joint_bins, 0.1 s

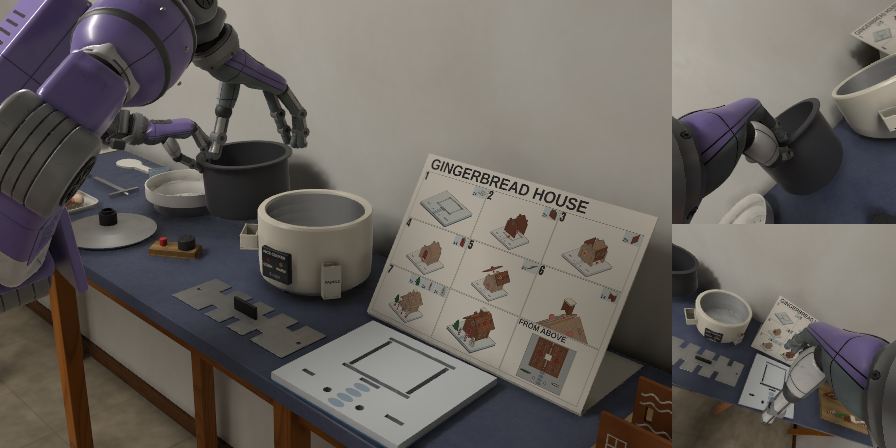R joints 40 129 33 108 -58 78 -145, 407 -264 372, 0 0 -100, 100 0 0, 96, tips 15 -12 123, 21 106 124, 4 106 125, -13 107 122. L joints 122 79 -83 119 51 -35 45, 591 262 169, 52 -15 -84, -81 23 -54, 0, tips 16 -40 123, 21 -53 126, 5 -53 125, -12 -58 121. Torso joints 338. Base. Camera -124 -1178 678, 55 75 -37, 81 -59 1

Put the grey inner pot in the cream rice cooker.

128 128 128 128 128 128 128 255 128 128 128 128 128 128 128 128 128 128 128 128 135 131 134 126 151 122 110 0 128 128 128 128 128 128 128 128 128 128 128 128 128 128 128 128
